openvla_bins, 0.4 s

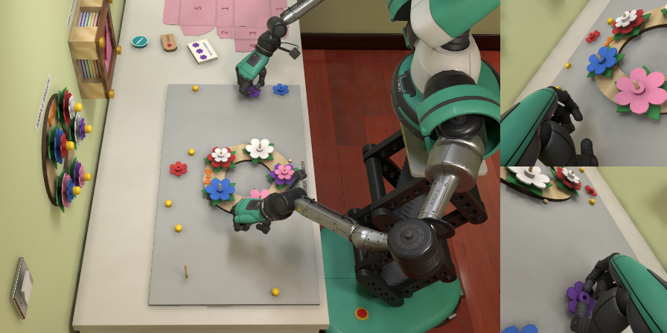R 6 -232 2106, -3 65 76, -75 49 -45, 6, tips 17 30 106, 18 59 108, 6 43 71, -10 41 63, -21 39 57. L 1 155 1731, -3 64 77, 89 36 -27, 16, tips 17 -25 106, 17 -68 108, 7 -44 74, -10 -41 66, -21 -39 59. Base. Camera 1491, 2 -64 -77

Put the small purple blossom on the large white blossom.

133 148 80 128 136 135 13 128 128 128 128 128 128 128 128 128 128 128 128 128 128 128 152 187 92 129 114 110 43 128 128 128 128 128 128 128 128 128 128 128 128 128 128 128 128 128 128
